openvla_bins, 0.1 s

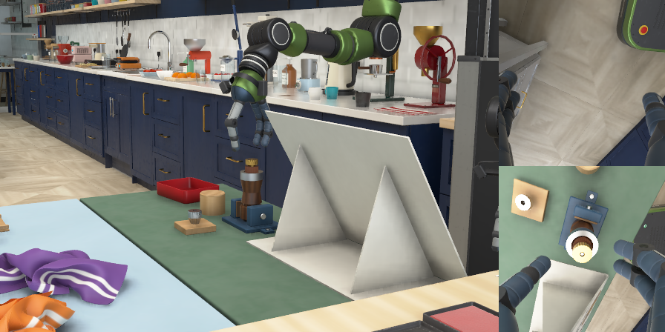R -1 -53 1490, 0 98 18, 63 -14 76, 66, tips 0 -42 146, 12 41 146, -12 41 146. L 494 128 1271, 0 98 18, 62 -14 77, 126, tips 0 75 145, 12 -74 147, -12 -74 147. Base. Camera 1204, 0 -98 -18

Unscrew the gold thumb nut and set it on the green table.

128 128 128 128 128 128 135 128 128 128 128 128 128 128 128 128 128 128 128 128 128 128 255 128 128 128 128 128 128 128 128 128 128 128 128
